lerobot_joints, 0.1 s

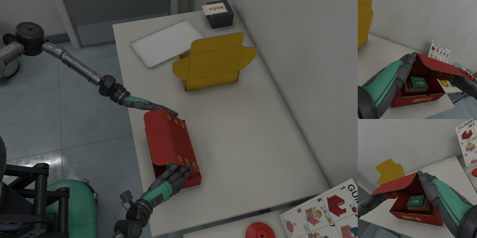R joints 87 55 -102 98 37 7 115, 580 -57 917, 2 92 -38, 100 1 7, 30, tips 56 105 72, 28 146 94, 4 154 100, -19 142 101, -40 122 85. L joints 72 63 -85 104 5 2 141, 572 106 916, 12 -92 -38, -99 -10 -8, 30, tips 54 -106 72, 28 -145 95, 6 -155 100, -20 -141 102, -40 -123 85. Torso joints 219. Base. Camera 576 -465 1842, 10 53 -84, 98 -18 0
{"right_j1.pos": 86.9, "right_j2.pos": 54.6, "right_j3.pos": -102.0, "right_j4.pos": 97.8, "right_j5.pos": 36.5, "right_j6.pos": 6.7, "right_j7.pos": 114.7, "right_grip.pos": 31, "right_thumb_x.pos": 56.2, "right_thumb_y.pos": 105.0, "right_thumb_z.pos": 72.0, "right_index_x.pos": 27.7, "right_index_y.pos": 145.8, "right_index_z.pos": 94.3, "right_middle_x.pos": 4.3, "right_middle_y.pos": 154.5, "right_middle_z.pos": 99.5, "right_ring_x.pos": -18.8, "right_ring_y.pos": 141.7, "right_ring_z.pos": 100.8, "right_little_x.pos": -40.2, "right_little_y.pos": 122.5, "right_little_z.pos": 84.8, "left_j1.pos": 71.8, "left_j2.pos": 63.3, "left_j3.pos": -85.1, "left_j4.pos": 103.7, "left_j5.pos": 4.8, "left_j6.pos": 2.0, "left_j7.pos": 140.7, "left_grip.pos": 31, "left_thumb_x.pos": 54.3, "left_thumb_y.pos": -105.6, "left_thumb_z.pos": 72.5, "left_index_x.pos": 27.6, "left_index_y.pos": -145.3, "left_index_z.pos": 94.6, "left_middle_x.pos": 5.6, "left_middle_y.pos": -155.4, "left_middle_z.pos": 100.0, "left_ring_x.pos": -20.5, "left_ring_y.pos": -140.9, "left_ring_z.pos": 101.6, "left_little_x.pos": -40.3, "left_little_y.pos": -123.1, "left_little_z.pos": 84.8, "t1.pos": 218.7, "forward.pos": 0.0, "left.pos": 0.0, "turn_left.pos": 0.0}

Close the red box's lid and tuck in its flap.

{"right_j1.pos": 107.8, "right_j2.pos": 47.6, "right_j3.pos": -126.5, "right_j4.pos": 92.6, "right_j5.pos": 31.7, "right_j6.pos": 16.6, "right_j7.pos": 126.5, "right_grip.pos": 31, "right_thumb_x.pos": 55.2, "right_thumb_y.pos": 103.0, "right_thumb_z.pos": 76.0, "right_index_x.pos": 26.8, "right_index_y.pos": 142.8, "right_index_z.pos": 98.1, "right_middle_x.pos": 2.3, "right_middle_y.pos": 153.0, "right_middle_z.pos": 99.3, "right_ring_x.pos": -19.3, "right_ring_y.pos": 140.4, "right_ring_z.pos": 101.3, "right_little_x.pos": -40.3, "right_little_y.pos": 122.5, "right_little_z.pos": 84.7, "left_j1.pos": 96.7, "left_j2.pos": 60.2, "left_j3.pos": -112.0, "left_j4.pos": 98.6, "left_j5.pos": 2.4, "left_j6.pos": 11.5, "left_j7.pos": 148.6, "left_grip.pos": 28, "left_thumb_x.pos": 51.0, "left_thumb_y.pos": -104.8, "left_thumb_z.pos": 76.3, "left_index_x.pos": 25.6, "left_index_y.pos": -141.3, "left_index_z.pos": 99.6, "left_middle_x.pos": 3.6, "left_middle_y.pos": -151.4, "left_middle_z.pos": 104.0, "left_ring_x.pos": -18.5, "left_ring_y.pos": -136.9, "left_ring_z.pos": 105.6, "left_little_x.pos": -40.2, "left_little_y.pos": -122.3, "left_little_z.pos": 84.8, "t1.pos": 217.7, "forward.pos": 0.0, "left.pos": -0.2, "turn_left.pos": 0.0}
